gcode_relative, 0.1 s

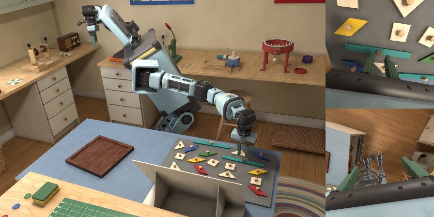R 390 -185 447, 0 0 -100, 0 -100 0, 110. L -337 713 61, 0 0 -100, 80 -60 0, 26. Base. Camera 110 1813 971, -6 -87 -48, -99 11 -8

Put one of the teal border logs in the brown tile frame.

T2 G91 G1 X0.1 Y-0.5 Z-0.2 A-0.3 B0.3 C-0.1 S26.0
